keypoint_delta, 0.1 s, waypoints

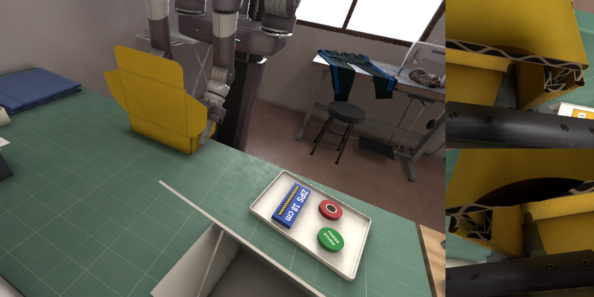R -243 442 701, -26 82 -52, 90 0 -44, 14. L -26 441 597, -26 81 -52, 90 0 -44, 14. Base. Camera 1233, 7 62 78, 99 -12 0

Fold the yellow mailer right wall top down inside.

R501512501491499503509499494 L502511500505501498488501508 B500500500
